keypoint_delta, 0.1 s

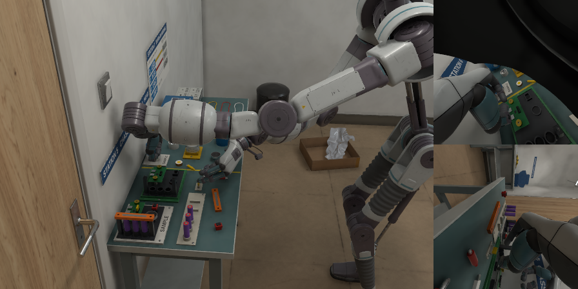R -59 954 1340, -86 51 3, -10 -11 -99, 17, tips 21 32 153, 23 84 154, 9 54 93. L -228 899 1378, 0 100 0, -11 0 -99, 0, tips 24 -45 133, 27 -71 136, 9 -54 93. Base. Camera 1807, 0 52 85, 100 1 0

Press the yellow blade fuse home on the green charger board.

R495506501501502505500502496t500500500i500500500m500500500 L500500500t500500500i500499500m500500500 B500500500
